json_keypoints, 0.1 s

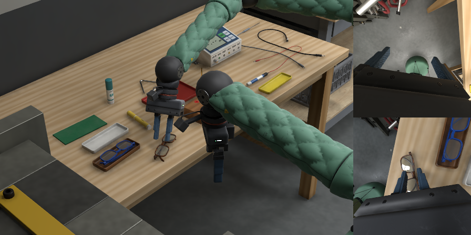R 892 -54 52, 18 42 -89, 92 -39 0, 26. L 784 298 217, 0 0 -100, 0 -100 0, 110. Camera 962 1388 1097, -7 -83 -56, -100 10 -2
{"right": {"points": [871.3, -104.2, 158.7, 871.1, -45.0, 51.8, 913.7, -63.2, 51.7]}, "left": {"points": [783.8, 297.5, 336.8, 783.6, 232.5, 216.8, 783.4, 362.5, 216.8]}}

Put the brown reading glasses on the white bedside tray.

{"right": {"points": [871.4, -105.7, 147.0, 871.2, -46.5, 40.2, 913.7, -64.6, 40.0]}, "left": {"points": [783.6, 297.4, 336.8, 783.6, 232.5, 216.7, 783.4, 362.5, 216.9]}}
